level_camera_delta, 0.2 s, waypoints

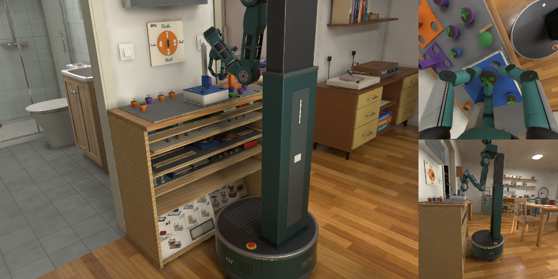R 46 336 1804, 8 97 23, -33 24 -91, 34, tips 0 -24 152, 24 14 152, -21 12 152. Base. Camera 1307, -2 37 93, 100 4 0

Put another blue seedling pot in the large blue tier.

R495521497499500500485t500508497i490494496m510494495 B500500500
